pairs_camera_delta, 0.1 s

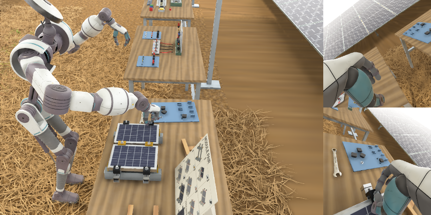R -60 94 1844, -2 83 56, 73 -37 57, 0, tips 24 43 133, 29 71 136, 9 55 80. L -319 -509 2404, -2 82 57, -100 -3 2, 40, tips 21 -28 153, 33 -89 155, 9 -88 155. Base. Camera 1232, 2 -83 -56

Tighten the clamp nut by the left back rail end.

R: position x=-2 y=+0 z=+1 rotation rx=-0.3 ry=+10.5 rz=+7.2 grip=+1 thumb thumb_x=+2 thumb_y=+12 thumb_z=-5 index index_x=+1 index_y=-13 index_z=-8 middle middle_x=+0 middle_y=+1 middle_z=-2 | L: position x=+0 y=+0 z=+0 grip=-1 thumb thumb_x=+0 thumb_y=+0 thumb_z=+0 index index_x=+0 index_y=+0 index_z=+0 | base forward=+0 left=+0 turn_left=+0.0
